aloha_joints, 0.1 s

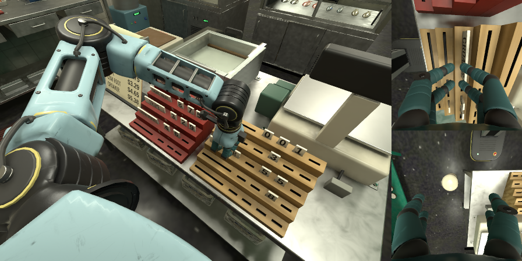R joints 10 118 2 106 -60 95 105, 375 -425 340, 0 0 -100, 0 100 0, 112, tips 19 -66 131, 19 66 131, -19 66 131, -19 -66 131. L joints 106 52 -114 126 -99 73 74, 418 170 140, 18 1 -98, 98 0 18, 8, tips 19 13 131, 19 -11 130, -19 -11 130, -19 11 130. Torso joints 803. Base. Head 39 50. Camera 113 48 599, 50 40 -77, 63 -78 0
[1.857, 0.916, -1.992, 2.199, -1.729, 1.270, 1.296, 0.07, 0.019, 0.013, 0.131, 0.019, -0.011, 0.130, -0.019, -0.011, 0.130, -0.019, 0.011, 0.130, 0.179, 2.054, 0.038, 1.844, -1.050, 1.651, 1.830, 1.00, 0.019, -0.066, 0.131, 0.019, 0.066, 0.131, -0.019, 0.066, 0.131, -0.019, -0.066, 0.131, 0.803, 0.000, 0.000, 0.000, 0.680, 0.874]

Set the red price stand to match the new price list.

[1.821, 0.656, -1.914, 2.078, -1.686, 1.278, 1.434, 0.09, 0.019, 0.013, 0.131, 0.019, -0.014, 0.131, -0.019, -0.013, 0.131, -0.019, 0.013, 0.131, 0.182, 2.053, 0.037, 1.843, -1.049, 1.652, 1.829, 1.00, 0.019, -0.066, 0.131, 0.019, 0.066, 0.131, -0.019, 0.066, 0.131, -0.019, -0.066, 0.131, 0.803, 0.000, 0.000, 0.000, 0.679, 0.874]
